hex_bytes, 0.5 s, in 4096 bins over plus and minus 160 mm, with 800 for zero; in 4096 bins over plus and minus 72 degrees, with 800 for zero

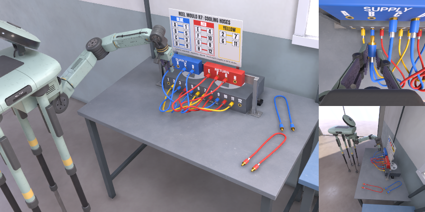R -52 989 1646, 16 96 23, 82 0 -58, 16. Base. Camera 1210, -7 60 80, 99 11 0

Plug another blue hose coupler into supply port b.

8907FD92A8027FD7F8FF8800800800
